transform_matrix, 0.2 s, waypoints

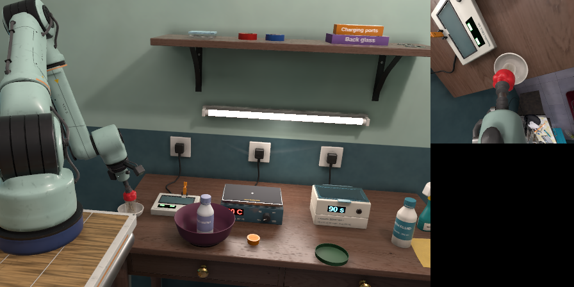R 697 -99 853, 24 -19 -95, -93 22 -28, 0. Camera -381 -483 1415, 94 9 -33, 11 -99 3
matrix: -0.262 -0.934 0.242 0.697 -0.956 0.218 -0.195 -0.099 0.129 -0.282 -0.951 0.853; gripper: 0.000

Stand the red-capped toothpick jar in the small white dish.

matrix: -0.264 -0.934 0.240 0.697 -0.956 0.220 -0.195 -0.099 0.129 -0.281 -0.951 0.851; gripper: 0.040
